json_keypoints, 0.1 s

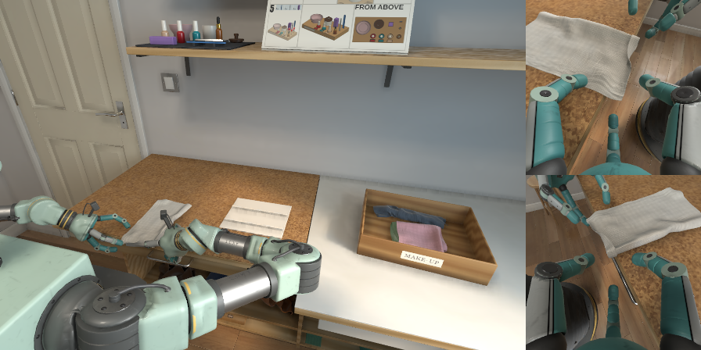R 437 -8 24, 31 76 -57, 69 -60 -41, 62, tips 0 -39 146, 34 19 147, -34 19 146. L 443 163 4, 32 -75 -58, -68 -61 41, 83, tips 0 50 146, 43 -25 146, -43 -25 147. Base. Camera -168 -502 666, 85 23 -47, 26 -97 1
{"right": {"points": [398.9, -98.7, 92.5, 408.5, 16.5, 40.5, 464.5, -32.4, 6.7], "thumb": [0.0, -38.9, 146.2], "index": [33.6, 19.4, 146.7], "middle": [-33.6, 19.4, 146.5]}, "left": {"points": [404.4, 252.9, 73.4, 407.8, 131.4, 25.5, 478.1, 193.9, -16.8], "thumb": [0.0, 49.7, 146.2], "index": [43.1, -24.9, 146.5], "middle": [-42.6, -24.8, 146.6]}, "base": [0.0, 0.0, 0.000]}

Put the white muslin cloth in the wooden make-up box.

{"right": {"points": [399.1, -98.9, 92.3, 408.7, 16.4, 40.4, 464.8, -32.5, 6.5], "thumb": [0.0, -39.0, 146.2], "index": [33.7, 19.5, 146.6], "middle": [-33.7, 19.6, 146.4]}, "left": {"points": [413.2, 235.5, 73.0, 416.5, 113.9, 25.2, 487.2, 176.7, -17.3], "thumb": [0.0, 50.1, 146.2], "index": [43.5, -25.3, 146.4], "middle": [-43.0, -25.1, 146.6]}, "base": [0.2, 0.0, 0.000]}
